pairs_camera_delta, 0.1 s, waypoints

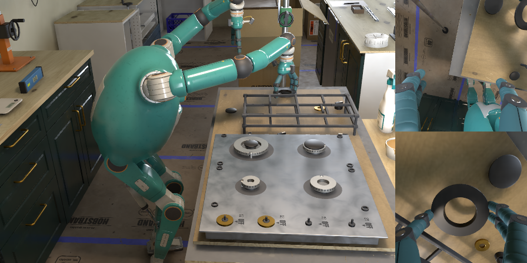R 398 -184 2071, 5 89 45, 77 -32 54, 97, tips 0 -59 146, 12 55 147, -12 56 147. L 191 -413 2194, 5 89 46, 7 46 -89, 126, tips 0 75 145, 12 -74 147, -12 -74 147. Base. Camera 868, -5 -89 -45

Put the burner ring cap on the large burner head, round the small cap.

R: position x=-12 y=-26 z=-41 rotation rx=+0.0 ry=+0.4 rz=+0.2 grip=-15 thumb thumb_x=+0 thumb_y=+20 thumb_z=+1 index index_x=+0 index_y=-16 index_z=+1 middle middle_x=+0 middle_y=-15 middle_z=+1 | L: position x=+0 y=+1 z=+0 rotation rx=-0.4 ry=+0.0 rz=+0.0 | base forward=+0 left=+0 turn_left=-0.1
